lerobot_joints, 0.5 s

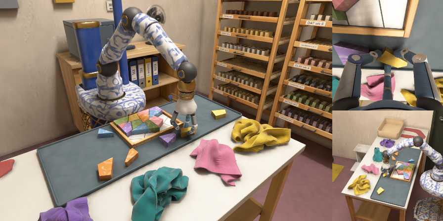R joints -11 39 0 88 0 54 -53, 573 100 33, 0 0 -100, 44 90 0, 33, tips 0 -24 146, 22 12 146, -21 12 146. Torso joints 495. Base. Camera 1124 -415 531, -70 53 -48, 60 80 -1
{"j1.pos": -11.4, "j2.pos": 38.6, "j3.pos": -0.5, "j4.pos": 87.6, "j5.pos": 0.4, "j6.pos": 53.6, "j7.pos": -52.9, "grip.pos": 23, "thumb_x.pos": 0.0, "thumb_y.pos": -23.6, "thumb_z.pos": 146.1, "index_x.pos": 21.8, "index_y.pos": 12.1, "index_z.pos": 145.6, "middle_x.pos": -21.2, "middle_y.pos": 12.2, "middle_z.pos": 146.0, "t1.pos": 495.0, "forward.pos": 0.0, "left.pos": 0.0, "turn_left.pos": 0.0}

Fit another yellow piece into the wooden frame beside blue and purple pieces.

{"j1.pos": -11.4, "j2.pos": 37.8, "j3.pos": -0.5, "j4.pos": 87.2, "j5.pos": 0.4, "j6.pos": 54.7, "j7.pos": -52.7, "grip.pos": 13, "thumb_x.pos": 0.0, "thumb_y.pos": -18.5, "thumb_z.pos": 144.2, "index_x.pos": 14.0, "index_y.pos": 7.7, "index_z.pos": 142.8, "middle_x.pos": -13.4, "middle_y.pos": 7.8, "middle_z.pos": 142.9, "t1.pos": 495.1, "forward.pos": -0.1, "left.pos": -0.1, "turn_left.pos": 0.0}
